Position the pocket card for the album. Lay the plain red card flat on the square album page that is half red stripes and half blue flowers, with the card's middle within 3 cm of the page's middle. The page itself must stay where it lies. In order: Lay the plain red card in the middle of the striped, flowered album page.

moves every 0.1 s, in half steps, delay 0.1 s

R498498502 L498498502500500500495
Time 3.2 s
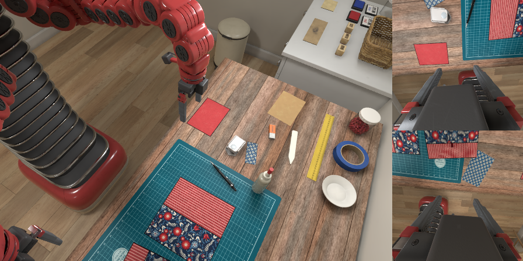C557 R426652259500600500450500414080e406590304 L504653364500600500450500414080e467588397

L500500504498498500500
L502504506492494501482
L505514510484486499500
L509522515476480500482e514554565
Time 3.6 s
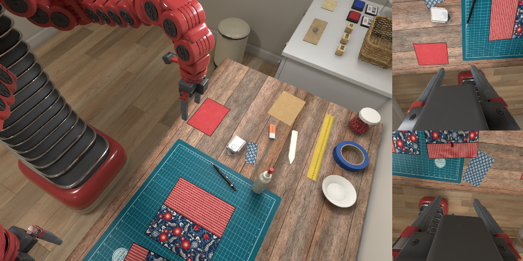C557 R426652259500600500450500414080e407590304 L504654365500600497452497412062e468591400

L513532521470474502500e513556583
L518534525466472502487e510548592
Re502500496 L520536527464470502500e504556596
R498498500e502500496 L520538527462470502487e500568592
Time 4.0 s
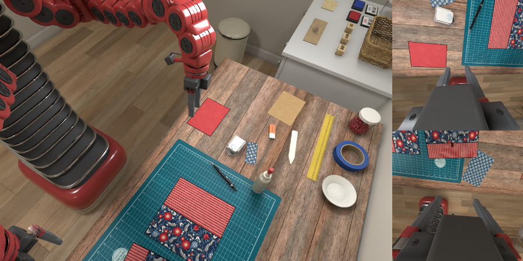C557 R426652259500600500450500414080e406590304 L507660368501598480466481408036e469600414

L520538529462470502500
L524536529462470500487
L524538533464470500500
L526540532464470500490
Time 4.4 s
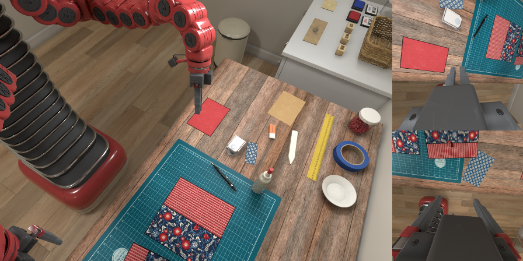C557 R426652259500600500450500414080e407590304 L511666373505592460482462409010e467613428

L526538530464472500500e475592552
L526538530464472500500e472606530
L526538532464470500500e469614510
L526540532464470502500e466614496
